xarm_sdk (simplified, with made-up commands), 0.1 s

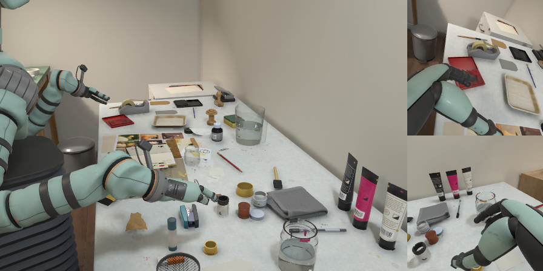R 334 -610 154, 66 39 -64, 51 -86 0, 43, tips 13 1 105, 13 77 105, 5 37 62. L 462 209 162, 79 -40 -46, -24 -90 38, 81, tips 13 10 103, 18 -89 104, 3 -89 105. Base. Camera -68 -1162 575, 56 74 -37, 80 -60 0
right.set_servo_cartesian([333.7, -610.4, 154.2, -179.8, -50.1, 30.2])
right.set_gripper_position(453)
right.move_thumb(13.0, 1.3, 104.5)
right.move_index(13.3, 77.0, 105.1)
right.move_middle(5.3, 36.6, 62.4)
left.set_servo_cartesian([462.2, 209.5, 161.8, 140.4, -53.8, 18.9])
left.set_gripper_position(850)
left.move_thumb(12.7, 10.2, 103.3)
left.move_index(17.8, -89.0, 104.3)
left.move_middle(3.4, -89.4, 105.3)
base.move(0.0, 0.0, 0.0)

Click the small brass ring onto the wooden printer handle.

right.set_servo_cartesian([338.0, -617.6, 111.1, -179.8, -50.0, 30.1])
right.set_gripper_position(372)
right.move_thumb(13.0, 3.3, 104.5)
right.move_index(13.3, 75.0, 105.1)
right.move_middle(4.3, 36.6, 62.4)
left.set_servo_cartesian([462.2, 209.5, 161.8, 140.3, -53.8, 19.0])
